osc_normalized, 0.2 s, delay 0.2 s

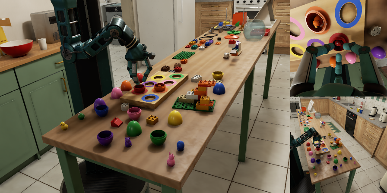R 166 264 82, 0 0 -100, 24 -97 0, 28, tips 0 -22 153, 20 11 152, -19 11 152. Base. Camera 1240 278 487, -91 1 -41, 4 100 -8

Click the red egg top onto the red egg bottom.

[-0.191, 0.000, 0.042, -0.001, -0.001, 0.130, 0.24, 0.000, -0.067, 0.000, 0.060, 0.035, 0.000, -0.062, 0.038, 0.000, 0.000, 0.000, 0.000]
